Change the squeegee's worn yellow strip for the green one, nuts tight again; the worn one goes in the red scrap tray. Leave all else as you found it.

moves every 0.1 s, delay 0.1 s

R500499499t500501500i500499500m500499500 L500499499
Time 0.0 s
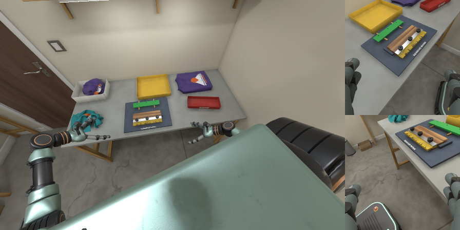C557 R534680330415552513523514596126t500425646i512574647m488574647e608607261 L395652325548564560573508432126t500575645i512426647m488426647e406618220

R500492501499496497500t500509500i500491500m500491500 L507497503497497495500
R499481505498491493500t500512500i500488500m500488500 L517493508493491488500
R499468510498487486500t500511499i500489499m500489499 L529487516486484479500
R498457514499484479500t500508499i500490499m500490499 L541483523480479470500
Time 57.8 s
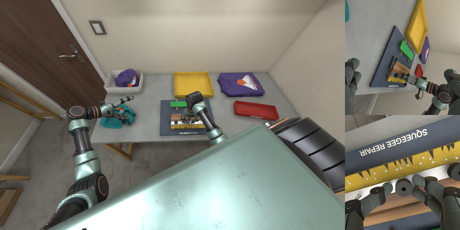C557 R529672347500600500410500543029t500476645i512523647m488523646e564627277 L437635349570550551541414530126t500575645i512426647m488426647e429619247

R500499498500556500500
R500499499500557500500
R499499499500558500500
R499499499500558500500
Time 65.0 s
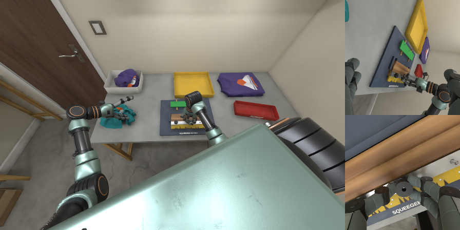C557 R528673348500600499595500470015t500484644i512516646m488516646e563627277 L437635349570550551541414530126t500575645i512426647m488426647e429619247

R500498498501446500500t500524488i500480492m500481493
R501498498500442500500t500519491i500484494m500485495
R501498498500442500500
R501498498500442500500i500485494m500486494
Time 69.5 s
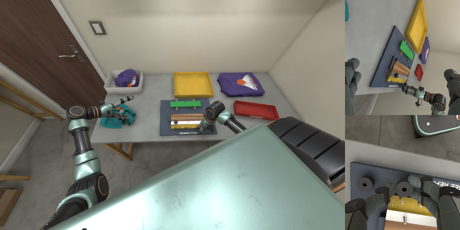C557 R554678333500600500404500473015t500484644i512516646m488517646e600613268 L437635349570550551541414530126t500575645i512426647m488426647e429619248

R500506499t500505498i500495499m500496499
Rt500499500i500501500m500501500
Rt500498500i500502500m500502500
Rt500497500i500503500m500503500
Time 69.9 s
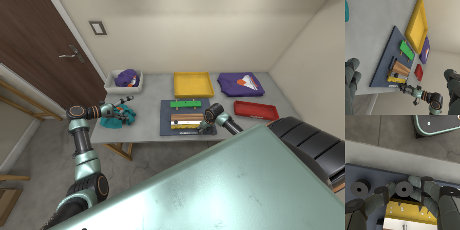C557 R554679333500600500404500473019t500482645i512518647m488518647e599614267 L437635349570550551541414530126t500575645i512426647m488426647e429619248

Rt500496500i500504500m500504500
Rt500494500i500507500m500507500
Rt500495500m500505500
Rt500496500
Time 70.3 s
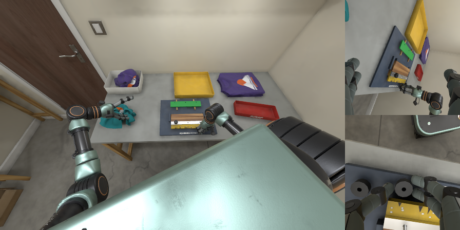C557 R554679333500600500404500473029t500477645i512523647m488523647e599614267 L437635349570550551541414530126t500575645i512426647m488426647e429619248

R500497498i500501500
R500489498
R499479499500502500500
R496475501500508500500
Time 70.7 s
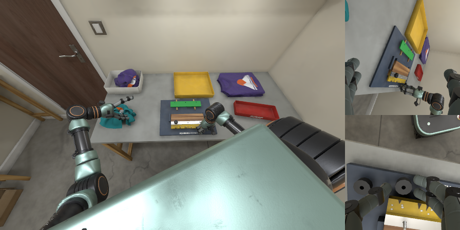C557 R554675333500600500403500474033t500474645i512525647m488525647e601612269 L437635349570550551541414530126t500575645i512426647m488426647e429619248

R493476502500517500500t500500501
R487483503500532500500
R483492504500545500500
R480496504500551500500
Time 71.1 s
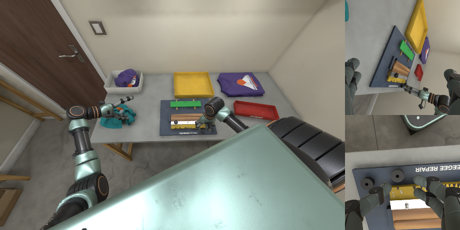C557 R550668334500600500400500508034t500474646i512525647m488525647e600613271 L437635349570550551541414530126t500575645i512426647m488426647e429619248

R480497505500552500500
R480498505500553500500
R481498505500552500500
R481497505500552500500
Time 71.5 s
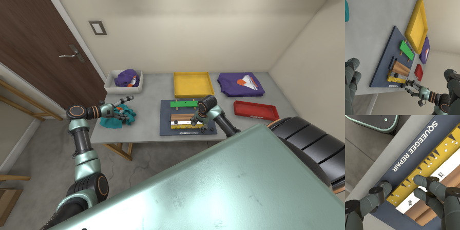C557 R541667337500600500443500582033t500474646i512525647m488525647e584622271 L437635349570550551541414530126t500575645i512426647m488426647e429619248

R480498505500552500500
R480498505500552500500
R480497505500553500500
R481498505500551500500
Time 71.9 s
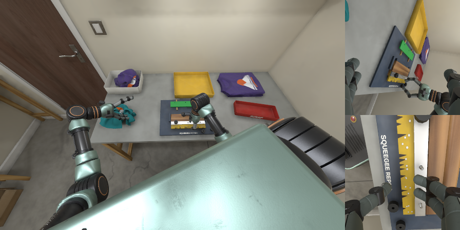C557 R532667340500600499517501599033t500474646i512525647m488525647e571626272 L437635349570550551541414530126t500575645i512426647m488426647e429619248

R481498505500552500500
R481497505500552499500
R480498505501552499500
R480498505501552500500
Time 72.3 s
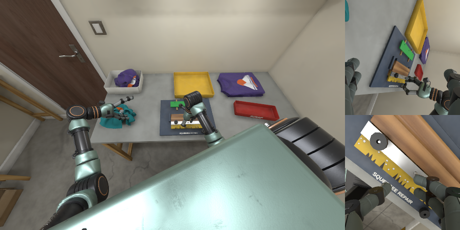C557 R524666342500600500581500558033t500474646i512525647m488525647e558628273 L437635349570550551541414530126t500575645i512426647m488426647e429619247

R480498505500552500500
R480497505500553500500
R481498505501552500500
R481498505501552500500
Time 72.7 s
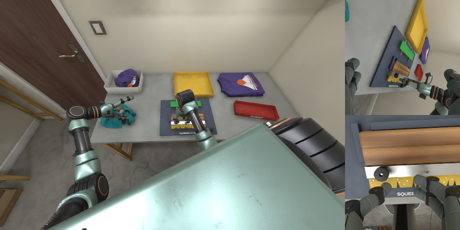C557 R516666345500600500600500493033t500474646i512525647m488525647e550628275 L437635349570550551541414530126t500575645i512426647m488426647e429619247

R481497505500551500500
R483497505500545500500
R487498503501536500500
R493499501501522501500
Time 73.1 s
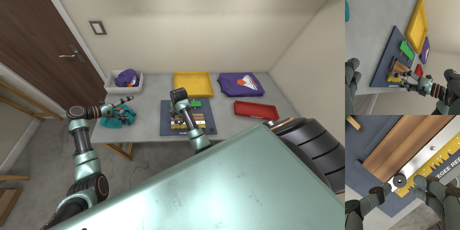C557 R508665347500600500572500430033t500474646i512525647m488525647e541627277 L437635349570550551541414530126t500575645i512426647m488426647e429619247

R498499500
R500499500500501500500
hold
hold
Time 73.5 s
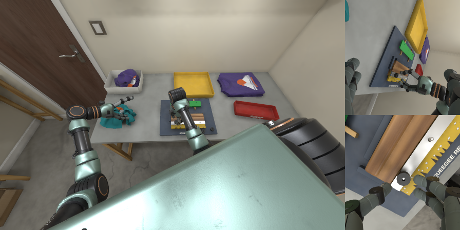C557 R507665347500600500562500422033t500474646i512525647m488525647e538626277 L437635349570550551541414530126t500575645i512426647m488426647e429619247

R501506499
R502513499
R502515499
R501514500
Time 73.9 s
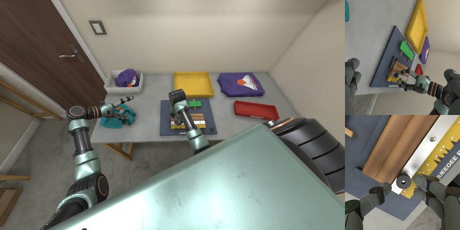C557 R507669348500600500562500422033t500474646i512525647m488525647e539626276 L437635349570550551541414530126t500575645i512426647m488426647e429619247

R501510499
R501506499t500505500i500496500m500496500
R500502499t500506500i500495500m500495500
Rt500506500i500495500m500495500
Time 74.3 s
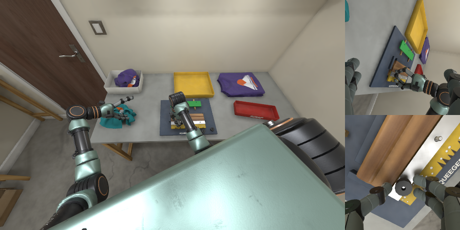C557 R507673348500600500562500422029t500477646i512523647m488523647e540627276 L437635349570550551541414530126t500575645i512426647m488426647e429619247

Rt500506500i500495500m500495500
Ri500495500m500495500
Rt500505498i500498499m500498499
Rt500516493i500490496m500489496
Rt500525487i500482492m500482492
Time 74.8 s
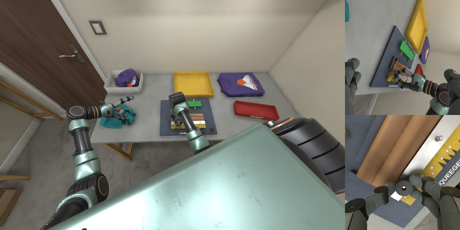C557 R507673348500600500562500422019t500482646i512518646m488519647e540627276 L437635349570550551541414530126t500575645i512426647m488426647e429619247

R501499499500497500500m500482492
R501498498500477500500t500525487i500482492m500481492
R501498498500455500500t500528485i500479491m500479491
R500498498500444500500t500529484i500478491m500478491
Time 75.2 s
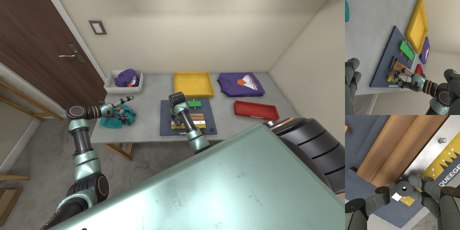C557 R507673347500600500578500438015t500484645i512517645m488517646e540627275 L437635349570550551541414530126t500575645i512426647m488426647e429619247

R501498498500442500500
R501498498500443500500t500528484i500479491
R501498498500443500500t500527485i500480491m500480491
R501498498500442500500
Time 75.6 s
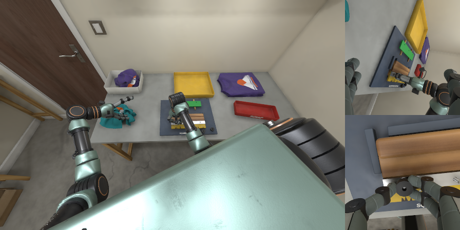C557 R507673347500600500600500507015t500484645i512516646m488517646e540627275 L437635349570550551541414530126t500575645i512426647m488426647e429619247

R501498499500443500500t500526486i500481492m500481492
R501498499500442500500
R502498499500442501500
R502498499500443501500
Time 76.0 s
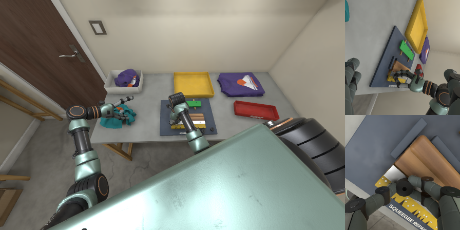C557 R507673347500600500551500586015t500484645i512516646m488517646e540627275 L437635349570550551541414530126t500575645i512426647m488426647e429619247

R501498499500443500500
R501498499500443500500
R501498500500443500500
R501498500500442500500
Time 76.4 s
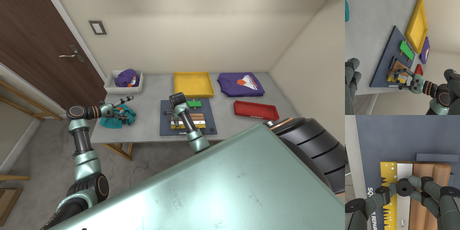C557 R508673347500600500469500595015t500484645i512516646m488517646e541627275 L437635349570550551541414530126t500575645i512426647m488426647e429619247

R501498500500442500500
R501498500500442500500
R501498500500442500500
R500498500500443500500
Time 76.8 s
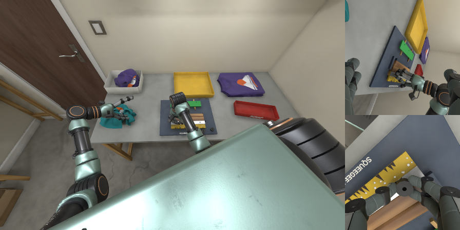C557 R508673347500600500412500547015t500484645i512516646m488517646e541627275 L437635349570550551541414530126t500575645i512426647m488426647e429619247

R500498500500443500500t500525487
R500498500500443500500
R500498499500442500500
R500498499500441500500
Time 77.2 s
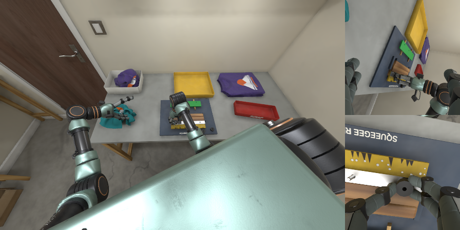C557 R508673347500600500410500456015t500484645i512516646m488517646e541627276 L437635349570550551541414530126t500575645i512426647m488426647e429619247

R500498499500442500500
R500498499501443500500t500521489i500484493m500484493
R500498498501443500500t500509497i500493498m500493498
R500498498500442500500t500499500i500501500m500501500
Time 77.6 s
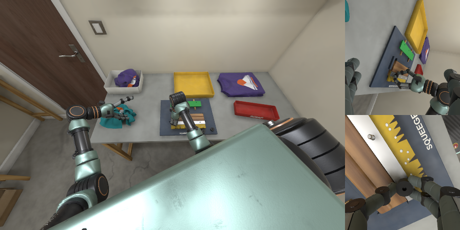C557 R508673348500600500473500404015t500484645i512516646m488517646e541627276 L437635348570550551541414530126t500575645i512426647m488426647e429619247

R500498499500458500500t500499500i500502500m500502500
Rt500498499i500503500m500503500
R501499499500513500500t500498500i500503500m500503500
R501499499500539500500t500498500
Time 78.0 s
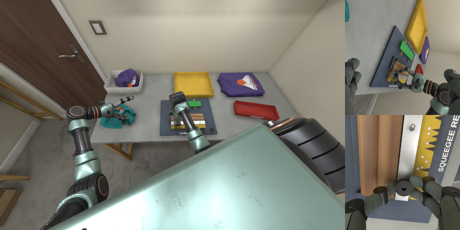C557 R507673348500600500518500402022t500480645i512519646m488520646e540627276 L437635349570550551541414530126t500575645i512426647m488426647e429619247

R501499499500553500500t500499500i500501500m500501500
R502499499500556500500t500497500i500501500
R502499498500558500500i500502500m500501500
R501499498500557500500
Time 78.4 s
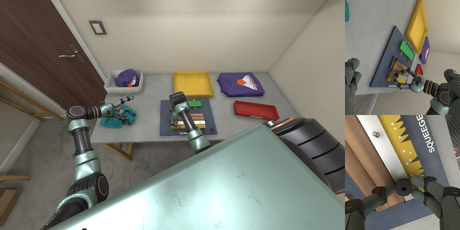C557 R508673348500600500453500412025t500479645i512521646m488521646e541627276 L437635349570550551541414530126t500575645i512426647m488426647e429619247

R500499498500557500500t500499500
R500499499500558500500t500499500
R501499498500558500500
R501499498500557500500
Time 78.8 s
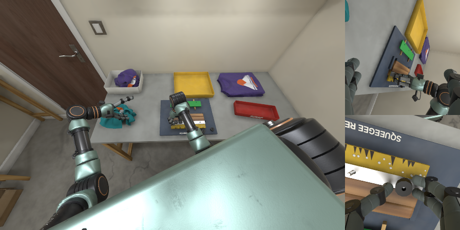C557 R508673347500600500402500478028t500477645i512523646m488522646e541627276 L437635349570550551541414530126t500575645i512426647m488426647e429619247

R500499498500556500500
R500499499500558500500
R500499499500558500500
R500499499500557500500
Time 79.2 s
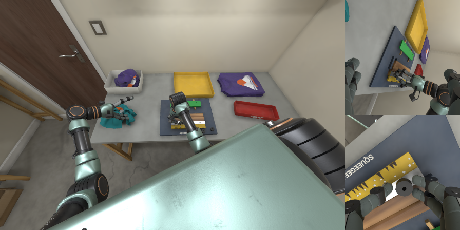C557 R508673347500600500419500558029t500476645i512523646m488522646e541627275 L437635349570550551541414530126t500575645i512426647m488426647e429619247

R499499498500557500500
R499499499500558500500
R500499499501557500500
R500499499501558500500
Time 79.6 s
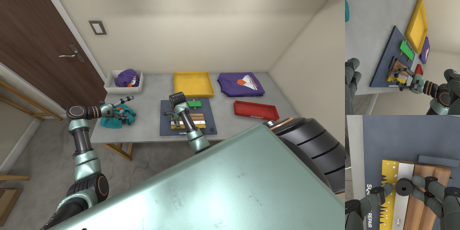C557 R507673347500600500502500600029t500476645i512523646m488522646e540627275 L437635349570550551541414530126t500575645i512426647m488426647e429619247

R499500499500557500500t500502500i500499500m500499500
R499499500500557500500t500504500i500496500m500496500
R500499500500557500500t500504500
R500499500500540500500t500504500i500496500m500496500
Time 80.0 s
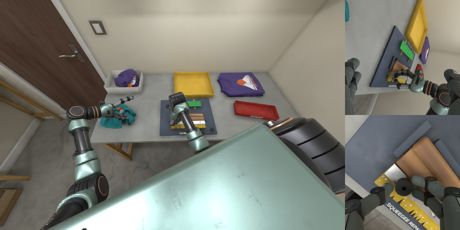C557 R507673347500600500576500565024t500479645i512521646m488520646e540627275 L437635349570550551541414530126t500575645i512426647m488426647e429619247

R500499500500518500500t500504500i500496500m500496500
Rt500501500i500499500m500499500
R501499499t500516493i500489496m500489496
R501499499500483500500t500529484i500478490m500478490
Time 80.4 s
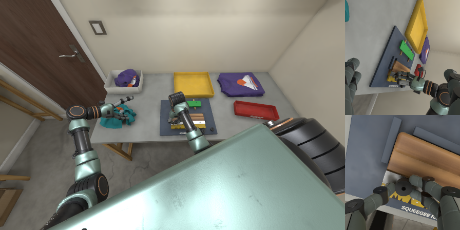C557 R507673347500600500590500543020t500481646i512518646m488518646e540627276 L437635349570550551541414530126t500575645i512426647m488426647e429619247

R501499499500460500500t500534479i500473487m500473487
R501498498501447500500i500473487
R501498498500443501500t500533480i500472487m500474487
R501498499500441501500
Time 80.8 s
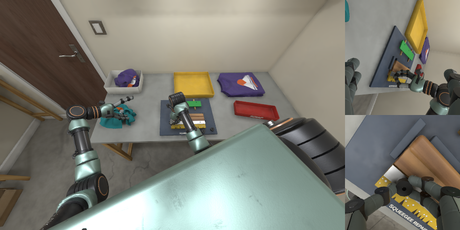C557 R507673347500600500560500580014t500484644i512517645m488515645e540627275 L437635349570550551541414530126t500575645i512426647m488426647e429619247

R501498499500442500500
R501498499500442500500
R501498499500443500500
R501498500500442500500
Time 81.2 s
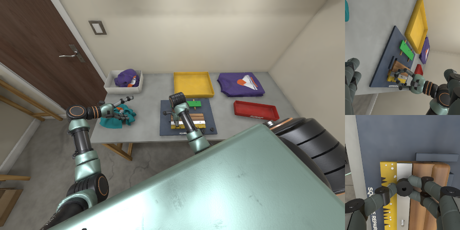C557 R508673347500600500469500595014t500484644i512516645m488515645e540627275 L437635349570550551541414530126t500575645i512426647m488426647e429619247

R501498500500442500500
R501498500500442500500
R501498500500442500500
R501498500500442499500
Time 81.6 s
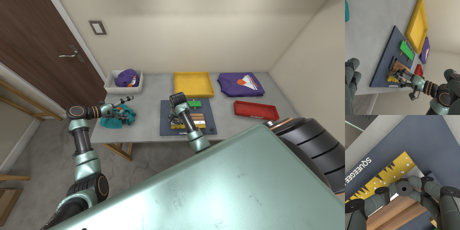C557 R508673347500600500413500549014t500484644i512516645m488515645e541627275 L437635349570550551541414530126t500575645i512426647m488426647e429619247

R500498500500444499500
R500498500500442500500
R500498500500443500500
R500498499500442500500
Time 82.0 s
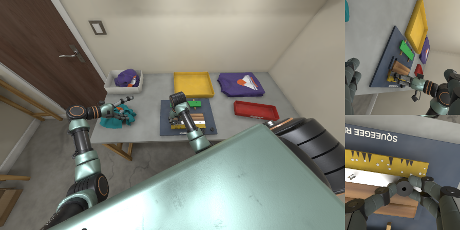C557 R508673347500600500410500456014t500484644i512516645m488515645e541627276 L437635349570550551541414530126t500575645i512426647m488426647e429619247

R499498499500442500500
R500498499500443500500t500528484i500476489m500477489
R500498499501442500500t500513495i500489497m500490497
R500498499501443500500t500499500i500501500m500501500
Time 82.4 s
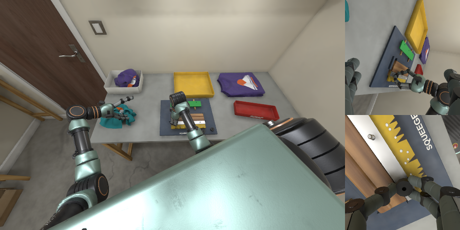C557 R508673348499600499474499403014t500484644i512516645m488515645e541627276 L437635349570550551541414530126t500575645i512426647m488426647e429619247

R500498498501459499500t500498500i500502500m500502500
R500499499500483499500t500498500i500502500m500503500
R500499499500496500500i500502500
Rm500502500
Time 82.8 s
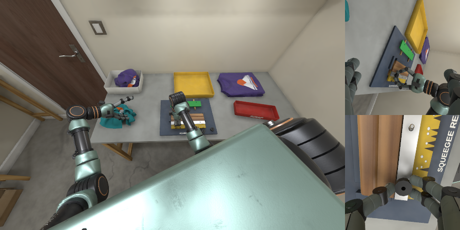C557 R507672348500600500521500402020t500481644i512519646m488518646e540627276 L437635349570550551541414530126t500575645i512426647m488426647e429619247

R501499499500501500500
R501499499500517500500
R501499499500540500500
R501499499500554500500t500499500
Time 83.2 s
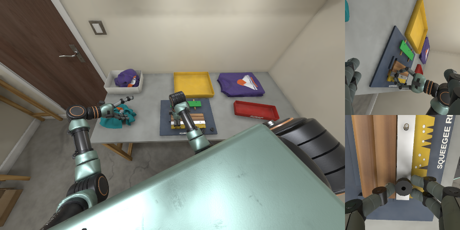C557 R507672348500600500494500400022t500480644i512520646m488520646e540627276 L437635349570550551541414530126t500575645i512426647m488426647e429619247

R502499499500557500500t500500499
R502499499500557500500t500500499
R501499498500558500500t500499500i500501500m500502500
R500499498500558500500t500497501i500502500
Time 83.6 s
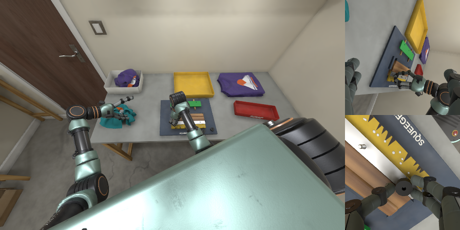C557 R508672347500600500420500439023t500480644i512521646m488520646e541627276 L437635349570550551541414530126t500575645i512426647m488426647e429619247

R500499498500557500500
R501499498500557500500t500498501m500502501
R501499498500557500500
R500499498500556500500t500499501
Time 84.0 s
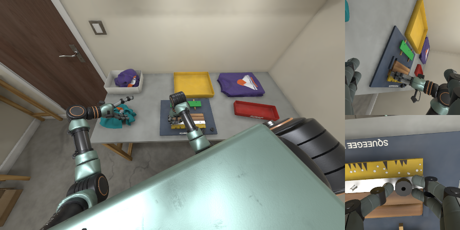C557 R508672347500600500400500509027t500477645i512522646m488522646e541627276 L437635349570550551541414530126t500575645i512426647m488426647e429619247

R500499499500558500500
R500500499500558500500t500499500
R500499499500558500500
R499499498500557500500
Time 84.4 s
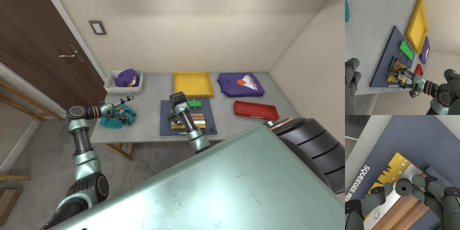C557 R508672347500600500442500581029t500476645i512522646m488523647e541627276 L437635349570550551541414530126t500575645i512426647m488426647e429619247

R499499499501557500500
R500499499501557500500
R500499499500558500500
R499499500500558500500
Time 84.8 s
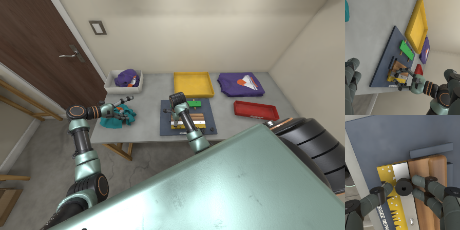C557 R507672347500600500533500595029t500476645i512522646m488523647e540627275 L437635349570550551541414530126t500575645i512426647m488426647e429619247

R499499500500558500500
R500499500500558500500
R500499500500556500500
R500499500500557500500
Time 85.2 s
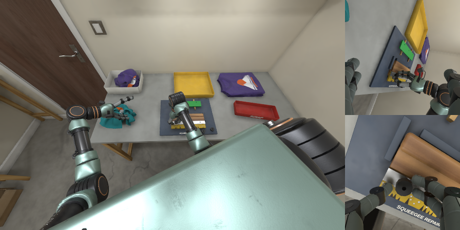C557 R507672347500600500593500538029t500476645i512522646m488523647e540627276 L437635349570550551541414530126t500575645i512426647m488426647e429619247

R500499500500558500500
R501499500501557500500
R501499500501558500500t500504500i500496500m500495500
R501499500500558500500
